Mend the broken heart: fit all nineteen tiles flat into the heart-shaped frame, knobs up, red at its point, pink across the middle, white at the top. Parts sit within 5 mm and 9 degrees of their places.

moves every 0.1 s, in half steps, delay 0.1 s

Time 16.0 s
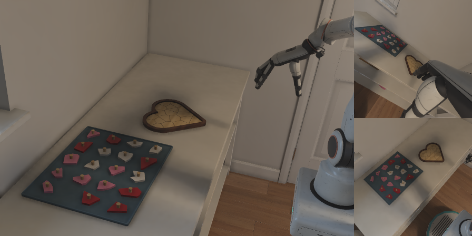C531 R619680626500600500405500532136t521485675i530648677m506649678r482650673l460647646e650586522

hold
Ri499500500m500498500
Ri497500500m500473498r500485502l500497502
Ri494500500m501437479r501441491l502469509
Ri493500499m502424446r502417458l509424494
Rm503447440r503432425l510415454
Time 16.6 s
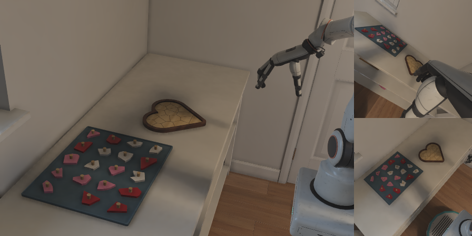C531 R619680626500600500405500532126t521485675i526648677m506615673r482624674l461637651e650586522

Rm502479459r502471436l506448436
Rr501495468l501487452
R498500499m500499491l500501483
Rm500500493r501500497l501500495
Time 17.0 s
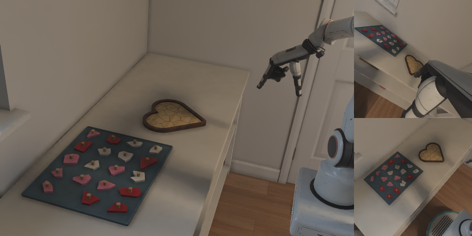C531 R619680626500600500405500532097t521484675i522643678m509562613r485557599l470553598e650586522

R500502500l501500497
R501512498l501500497e500514500
R501528498l501501498e501530498
R500540497l501501498e500540500
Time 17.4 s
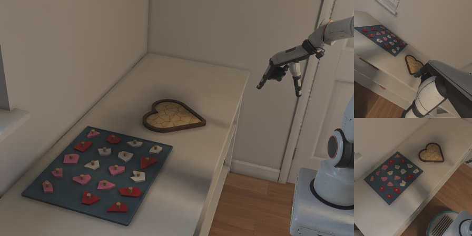C531 R619682626500600500405500532097t521484675i522643678m509562605r486557594l470554587e650587522

R498548499e500540503
R498548499l500501499e500540503
R500542500e500540500
R500538500e500540500
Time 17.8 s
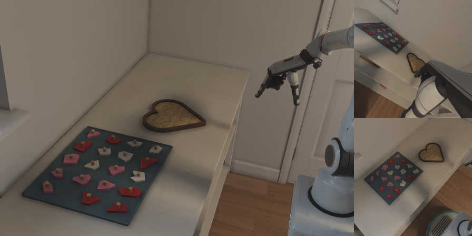C531 R619692626500600500405501532097t521484675i522643678m509562605r486557594l470555585e650595522

R498538499e500540500
R498538499e500540500
R501538498e500540497
R501538498e500540500
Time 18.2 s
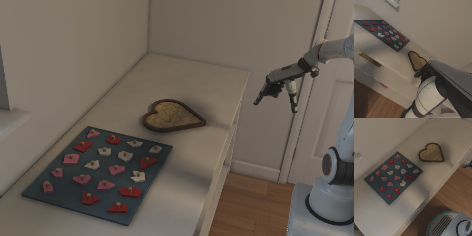C531 R619700626500600500405500532097t521484675i522643678m509562605r486557594l470556585e650604523

R498538499e500540500
R498538499e500540500
R500538500e500540500
R500532500e500540497
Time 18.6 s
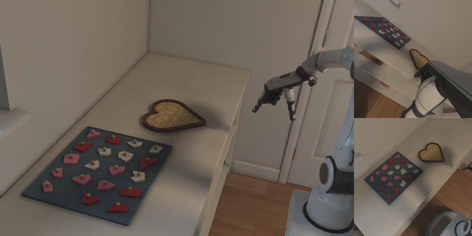C531 R619710626500600500405500532097t521484675i522643678m509562605r486557594l470556585e650613522

R500518497e499534494
R500506497
hold
R500500500
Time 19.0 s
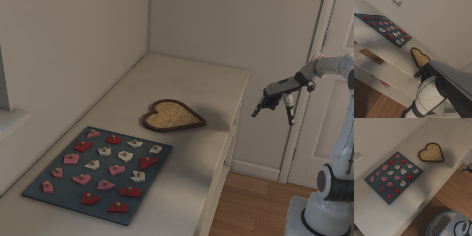C531 R619714626500600500405500532097t521484675i522643678m509562605r486557594l470556585e650620522

hold
hold
B502500500
B511500500
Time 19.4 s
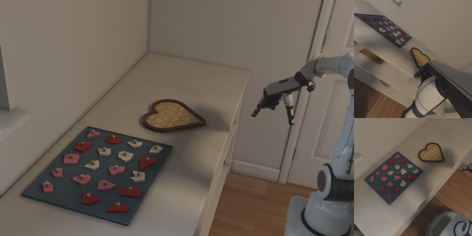C531 R619714626500600500405500532097t521484675i522643678m509562605r486557594l470556585e650620522

B526501500
B541502500
B550502500
B553502500
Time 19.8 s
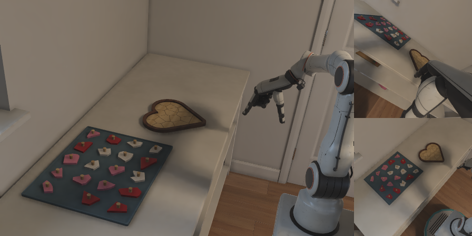C531 R606714629500600500405500532097t521484675i522643678m509562605r486557594l470556585e641620525

B548502500
B539502500
B525501500
B509500500
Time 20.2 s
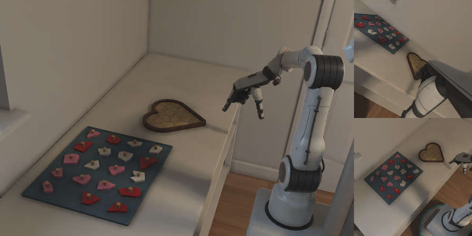C531 R587714635501600500405501532097t521484675i522643678m509562605r486557594l470556585e620620531

hold
hold
hold
hold
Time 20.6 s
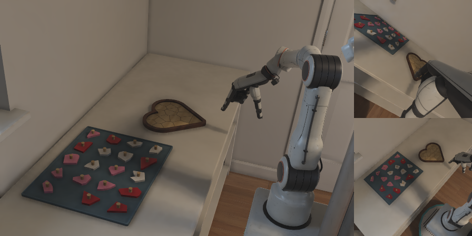C531 R587714635500600500405500532097t521484675i522643678m509562605r486557594l470556585e618620531

hold
hold
R486498491500496500500t500503501i500499500
R471498482500488500500t500509501i500493500
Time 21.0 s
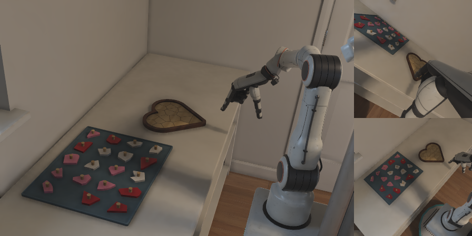C531 R586714635500600500405500531097t521484675i522643678m509562605r486557594l470556585e618620531

R448500468500480500500t500511501i500492499
R427500459500472500500t500512500i500492499
R412498449500468500500t500512500i500491499
R408498446500466500500t500513500i500488500
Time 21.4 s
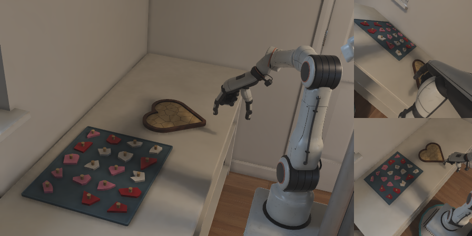C531 R573714628501600500401501515077t522498677i522632678m509562605r486557594l470556585e617620530

R406498444499464502500t500513500i500487500
R406498447499464504500t500512500i500487500
R406498447499466504500t500511500i500488500
R405500446499466502500t500510500i500488500
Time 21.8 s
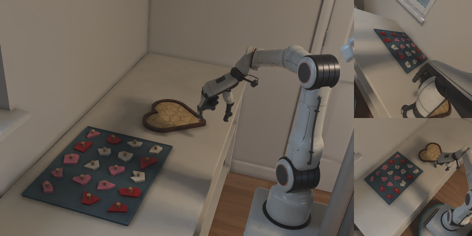C531 R553714616501600501401501487052t522514677i522615678m509562605r486557594l470556585e616620531

R406500447499464502500t500510500i500488500
R408500446497464503500t500510500i500488500
R406502444497464503500t500510500i500489500
R406504447499466504500t500510500i500489500
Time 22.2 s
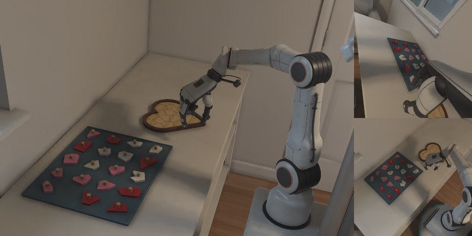C531 R532714604502600500408502461032t522527677i522600678m509562605r486557594l470556585e611620536

R406506447499466504500t500510500i500488500
R408510446497466503500t500511500i500495500
R408514446497464503500t500511500i500495500
R406518447500464503500t500500499
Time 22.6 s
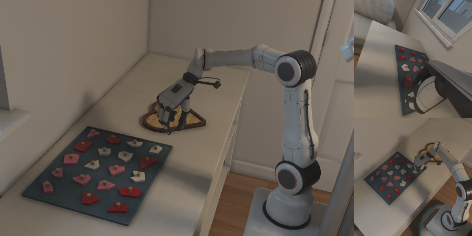C531 R512716592501600500421501438013t522540677i522588678m509562605r486557594l470556585e602623542

R412526449500468503500t500502499i500492499m500500498r499500498l500500498
R418538452497470503500t500503500i500499500m500500501r499500500l500499500
R438552465497476503500t500503501m500500501
R462556480499486504500t500503500r500500501l500500501
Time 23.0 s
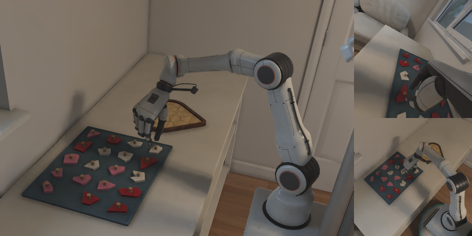C531 R493724581501600500439501421007t522545676i522584678m509562605r486557593l470555584e587628548

R485546490499494504500i500498499
R497532497t500502500i500501500
R502516501
Rl501500500
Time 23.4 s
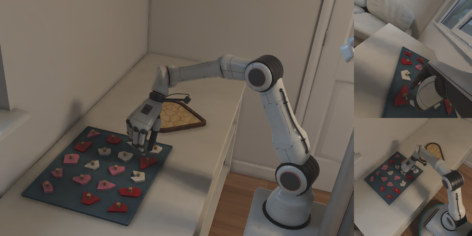C531 R489732579500600500443500418005t522546676i523584678m509562606r486557594l469555585e581632551

Ri499501500
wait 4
R503498500
hold
R503498500
hold
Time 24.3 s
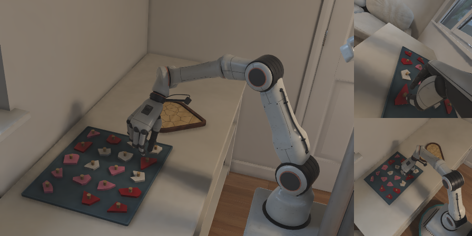C531 R490733579500600500443500418005t522547677i522585678m509562606r486557594l470555585e581632551

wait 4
R506510499
R508522499
R507530501
R506530499
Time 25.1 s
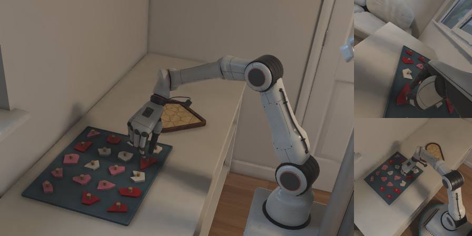C531 R490736579500600500443500418005t522547677i522585678m509562606r486557594l470555585e581632552

R503526500501500498500
R503520500
R503510500
R503502500
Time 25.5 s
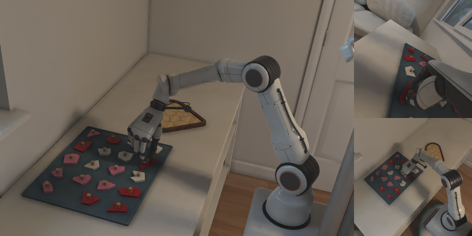C531 R491742579501600500443501418005t522547677i522585678m509562606r486557594l470555585e579634553

hold
Rt499503500i500498500
Rt499505500i500496500
Rt500505500
Rt500505500i501495500
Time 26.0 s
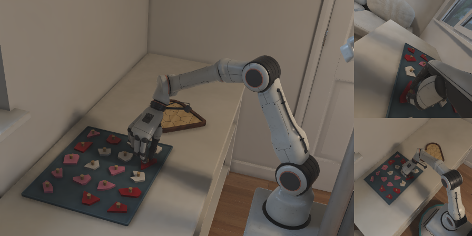C531 R491742579500600500443500418002t521549677i522584678m509562606r486557594l470555585e579634553

Rt500501500i500499500
Rt501505498i501495498m500500498r500500499l500500498
Rt501507497i501493497m500499495r500500496l501500496
R501492498i501494498r500500496
R501480498i501494498m500500495r500500496l501501496
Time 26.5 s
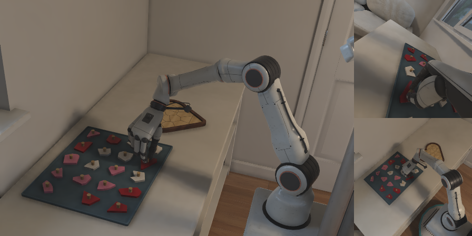C531 R491742580500600500443500418000t521551676i523582678m509562604r486557592l470556583e579634553

R501462498m500500495r500500496l501501496
R503450500r500501496
R502454501m500500496r500501496l500501497
R500466500m500500496r500501496l500501497
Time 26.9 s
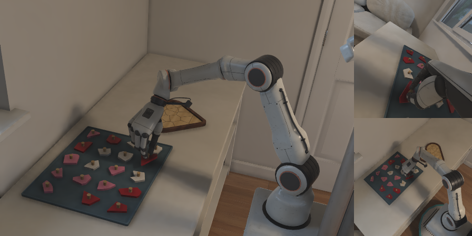C531 R491735579500600501443501418000t521551676i523582678m509562597r486557587l470557578e582632551

R501484498
Rm500501497r499502498l500501498
hold
hold
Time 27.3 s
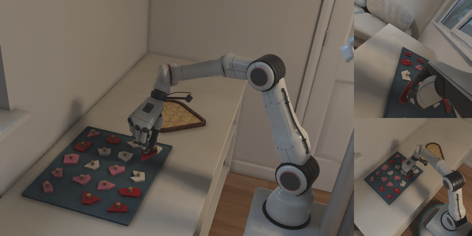C531 R491731579501600500443501418000t521551676i523582678m509563593r486559582l469558575e582631550

R505498507500506500500m500500499r500502499
R511498514499514502500
R518496525499522502500
R524498535502530501500
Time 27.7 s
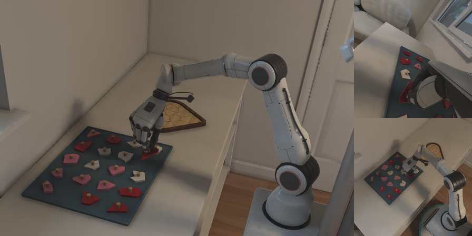C531 R492731581500600500439500421000t521551676i523582678m509563592r486560582l469558574e584631550

R526498541502534501500
R527498543502538501500
R527498543502538501500
R527498543502538501500
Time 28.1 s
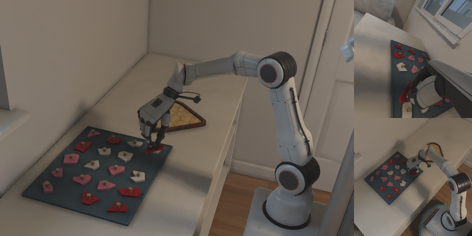C531 R497731591500600500418500442000t522551676i523582678m509563592r486561581l469558574e590628549

R527498543502538501500
R529498544502538501500
R528498541502536501500
R527498543502538501500
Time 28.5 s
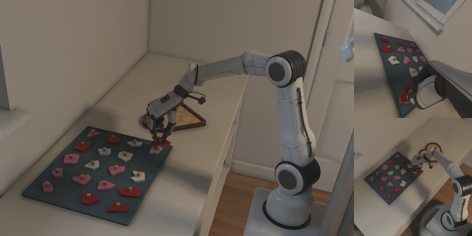C531 R502731599499600500406499465000t522551676i523582678m509563592r486561581l469558574e596625547

R527498543502538501500
R527498543501538498500
R526498541501538498500
R527498543503538500500
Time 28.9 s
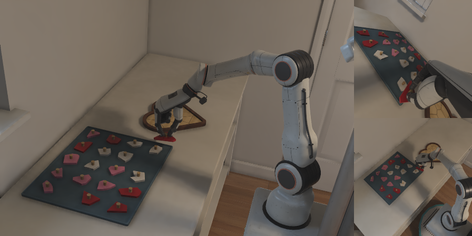C531 R509731610499600499400499497000t522551676i523582678m509563592r486561581l469558574e601623544

R528498541502536501500
R528498541502536501500
R527498543503538500500
R526498541503538500500
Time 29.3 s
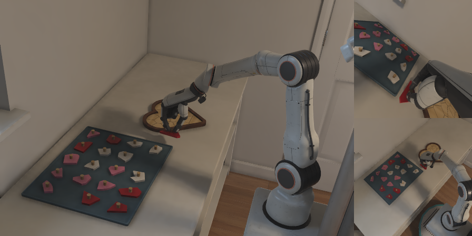C531 R514731619498600499403498522000t522551676i523582678m509563592r486561581l469558574e604622542

R526498541501538498500
R526498541501536498500
R527498543503536500500
R527498543503538500500
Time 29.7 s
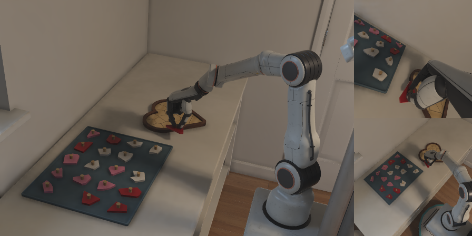C531 R520731630498600500415498552000t522551676i523582678m509563592r486561581l469558574e606622541

R526498541501538498500
R524498543501538498500
R526498544501538498500
R527498543501538498500
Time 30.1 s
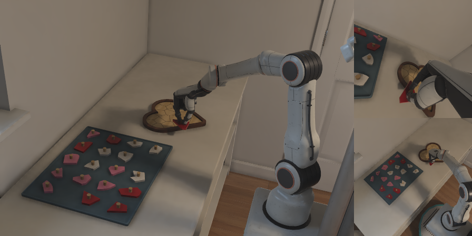C531 R525730638498600500431498573000t522551676i523582678m509563592r486561581l469558574e606622541

R527500543501538498500
R526500544501538498500
R526498544501538498500
R527498543501538498500
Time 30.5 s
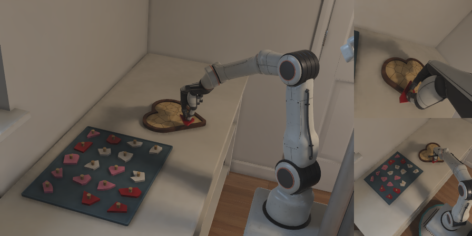C531 R531731649497600500458499591000t522551676i523582678m509563592r486561581l469558574e604623543

R527498543501538498500
R527500543501538498500
R526498544501538498500
R524500543501538496500
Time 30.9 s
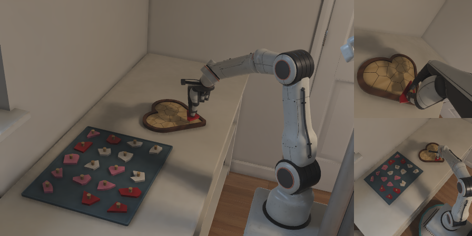C531 R537731658496600500486499599000t522551676i523582678m509563592r486561581l469558574e602624547

R523504539501534496500
R520512532501528498500
R513520519501518498500
R505524509
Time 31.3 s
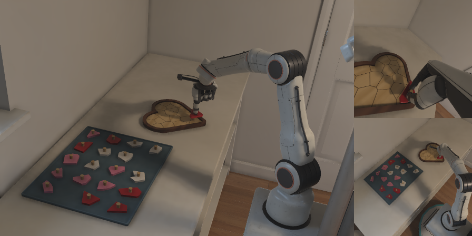C531 R542733667496600501510500600000t522551676i523582678m509563592r486561581l469558574e598627553

R502516501501502498500
hold
R500498497501500498500
hold
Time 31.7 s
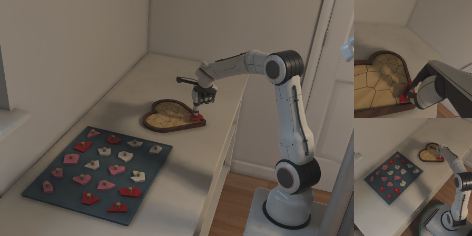C531 R542736667497600501512499599000t522551676i523582678m509563592r486561581l469558574e597628555

hold
hold
R500500497
R497504495
R495506493
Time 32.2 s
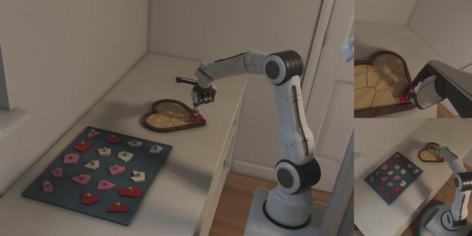C531 R542736667498600501512499599000t522551676i523582678m509563592r486561581l469558574e597628555

R497506495
R500504497
R500504497
R500504500
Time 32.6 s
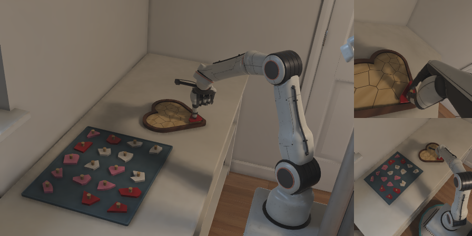C531 R541738666498600501512499599000t522551676i523582678m509563592r486561581l469558574e596628555

R500506500
R501508498
R501508498
R504506498
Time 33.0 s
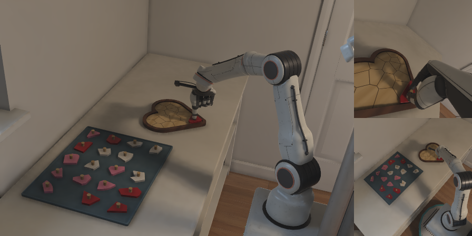C531 R541740666498600501512499599000t522551676i523582678m509563592r486561581l469558574e595629556

R507504498
R508502496
R507500495
R505500497
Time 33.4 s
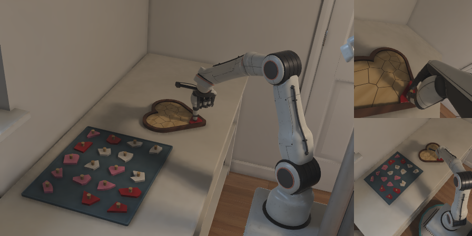C531 R542741666498600501512499599000t522551676i523582678m509563592r486561581l469558574e596629556

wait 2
R501498498t500505499i500495499
R498496499t500502500i500498500
Rt500499500i500501500
R501494498t500499500
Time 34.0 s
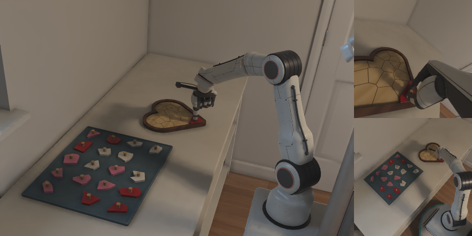C531 R542741666498600501512499599000t522551676i523582678m509563592r486561581l469558574e596628556

R501482498t500498499i500502499
R498466496
R492446481500492500500i500501500
R483436461501482498500t500499501m500500503r500497504l500499502
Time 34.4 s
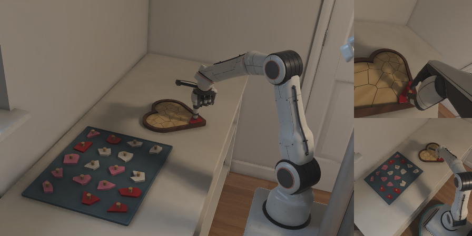C531 R542737666498600501512499599003t521549676i523584677m509563592r486561581l469558574e597628555

R472450439501474498500t500499501i499501501r500498506l500500505
R463480421500466500500m500499510r500500506l500499505
R458496415498464499500t500499500r500500505l500500504
R458498415498462499500m499501506
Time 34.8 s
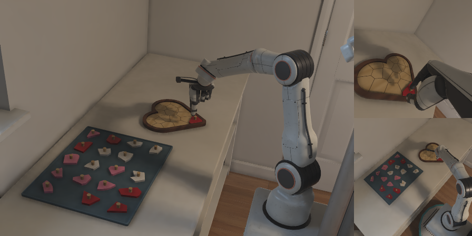C531 R536728654498600502493498600005t521548677i522586678m509562596r486559587l469558579e602623544

R460500413499462502500m499500503r500500503l501500502
R461500414499462502500m500500503r500500503l501500502
R458500412497462500500
R457500414497462500500m500500502r500499502l500499502
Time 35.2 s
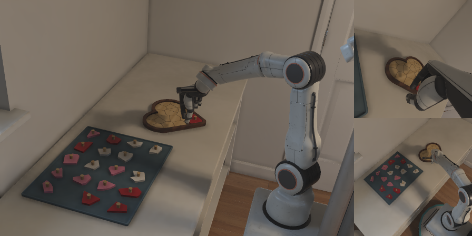C531 R527727635499600502465497594005t521547677i522586678m509562604r486559591l469557582e607621535

R458502415497462500500
R458500415497462500500i500501500r500499501
R458500415497462500500l501499501
R460500413497462500500
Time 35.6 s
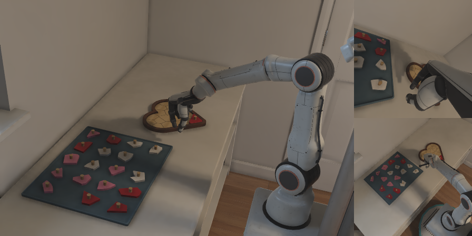C531 R518727617500600502440498580005t521547677i522586678m509562606r486557593l469556583e612620529

R458500412497462500500
R457500414496464502500
R457500414496462502500
R458500415497462500500
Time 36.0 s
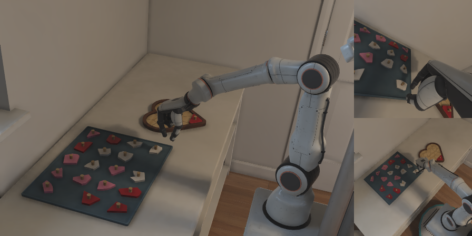C531 R509727598500600502420499560005t521547677i522586678m509562606r486557594l470556584e614619526

R460500413497462500500
R458500412496462502500
R458500415496462502500
R457500414497462500500
